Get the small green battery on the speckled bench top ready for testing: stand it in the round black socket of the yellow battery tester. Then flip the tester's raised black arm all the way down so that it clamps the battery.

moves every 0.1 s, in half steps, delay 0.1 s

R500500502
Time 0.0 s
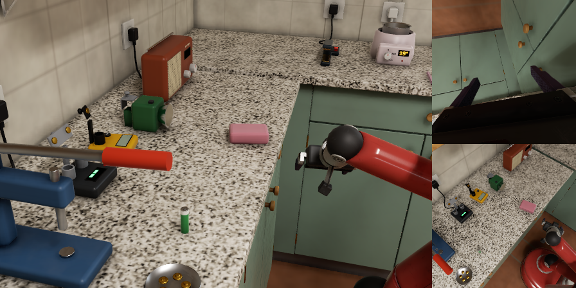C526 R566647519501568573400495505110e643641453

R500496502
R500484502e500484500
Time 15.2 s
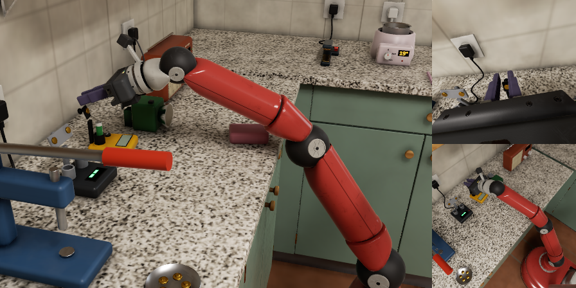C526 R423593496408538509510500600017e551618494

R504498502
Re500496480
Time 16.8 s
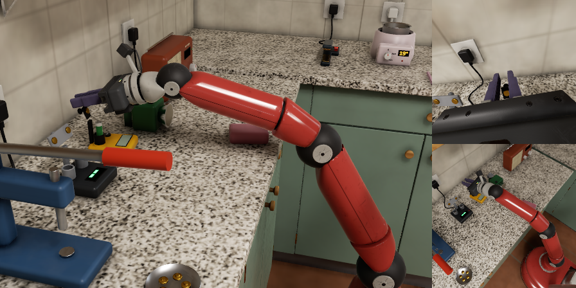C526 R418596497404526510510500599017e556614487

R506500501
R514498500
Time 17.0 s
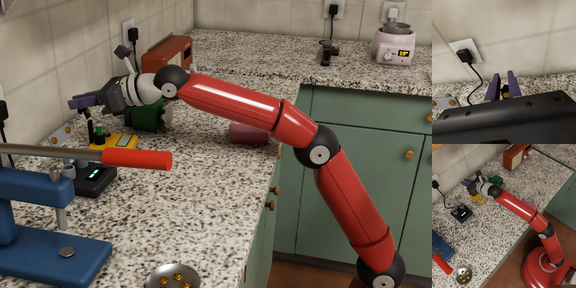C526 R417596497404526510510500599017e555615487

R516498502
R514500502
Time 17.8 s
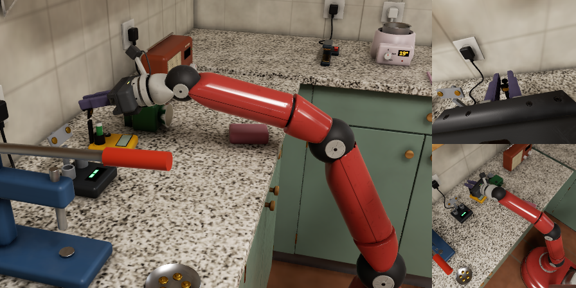C526 R424596496404526510510500599017e562611486

R522504499
R520504500
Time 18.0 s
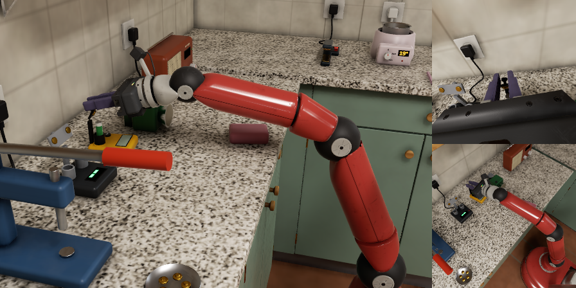C526 R426597496404526510510500599017e565609486

R520504500
R518508500
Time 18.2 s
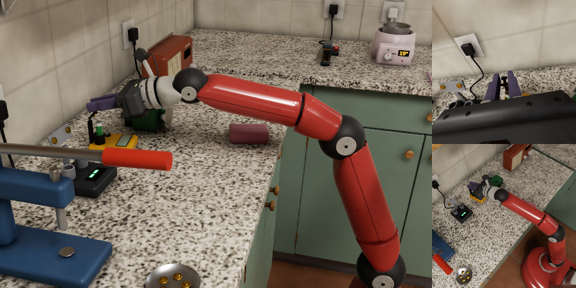C526 R428598496404526510510500599017e567608486

R514510500
R512514501
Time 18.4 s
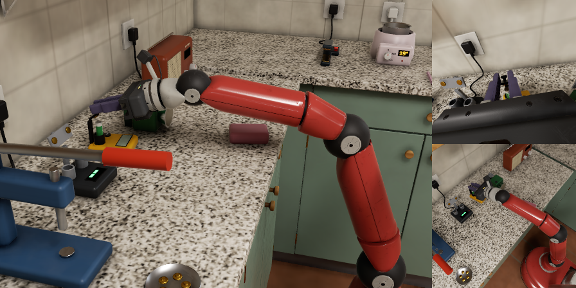C526 R430599495404526510510500599017e571607485

R510514501
R508510501
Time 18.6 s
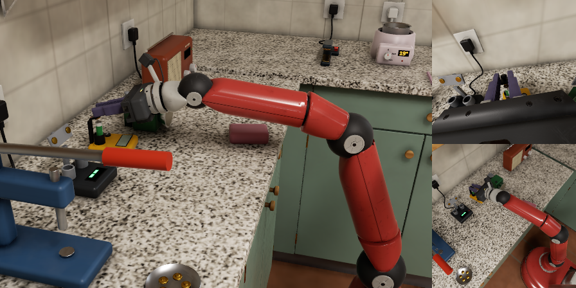C526 R431600495404526510510500599017e571607485

R504506500
hold
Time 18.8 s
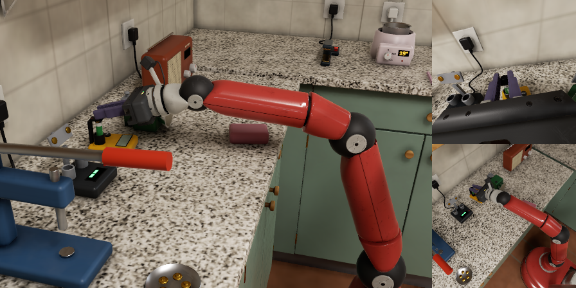C526 R431602495404526510510500599017e573606485

hold
hold
R520492500500500500522
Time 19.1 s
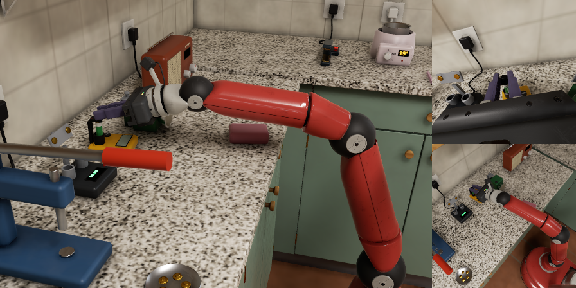C526 R431602495404526510510500599017e573606485

R540484499500500500540
R559466495500500502540
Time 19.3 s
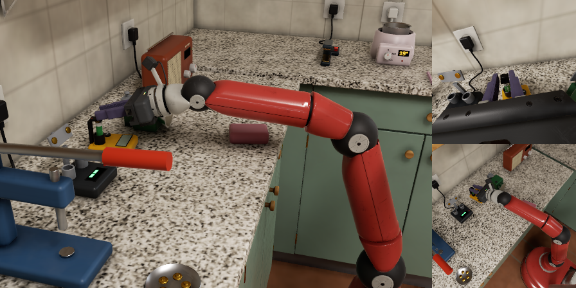C526 R433601495404526510510500599029e574606485

R567458494500500500540
R567452496500500500540
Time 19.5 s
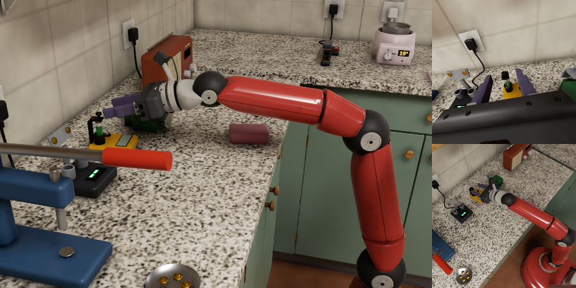C526 R440597494404525510510500599058e580604484

R561454497500500500540
R545464497500500500530
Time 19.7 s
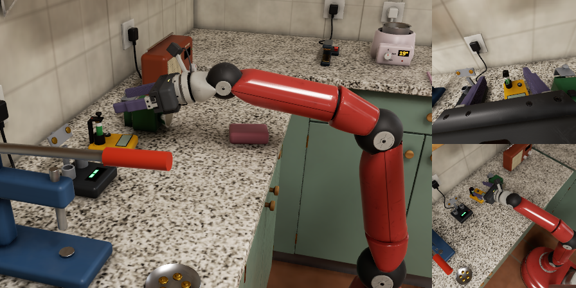C526 R447592494404525510510500599087e586603483

R531476498
R516488500
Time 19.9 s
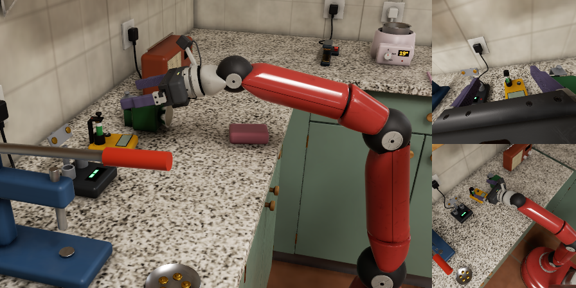C526 R451589493404526510510500599109e589602482

hold
hold
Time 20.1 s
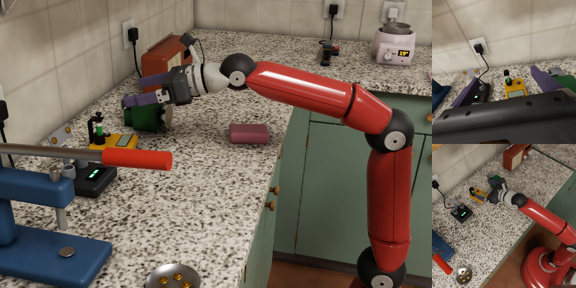C526 R452588493404526510510500599109e591602482

R502498502
hold
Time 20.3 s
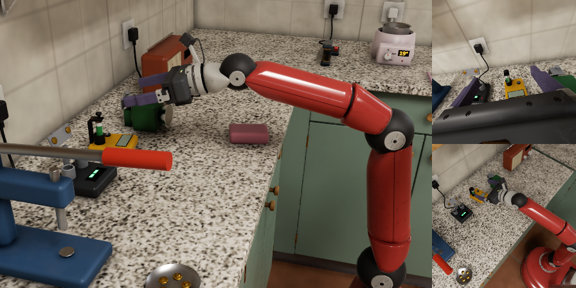C526 R452588493404526510510500599109e591602482

hold
hold
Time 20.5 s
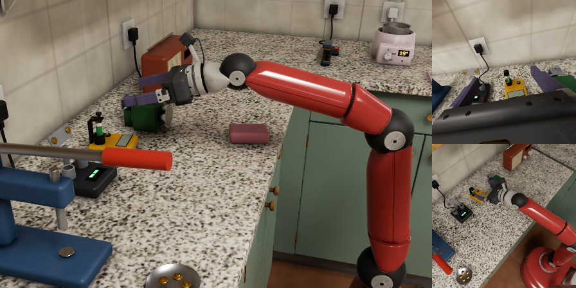C526 R452588493404526510510500599109e591602482

hold
hold
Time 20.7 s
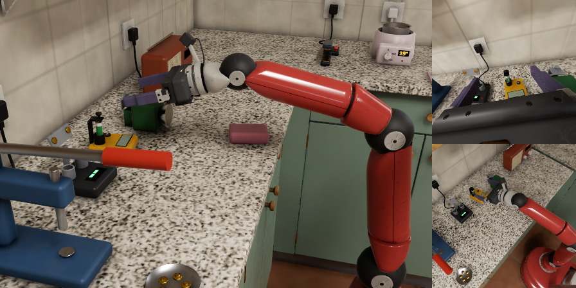C526 R452588493404526510510500599109e591602482

hold
hold
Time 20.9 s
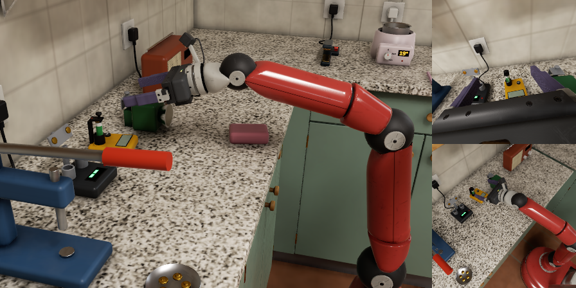C526 R452588493404526510510500599109e591602482

done
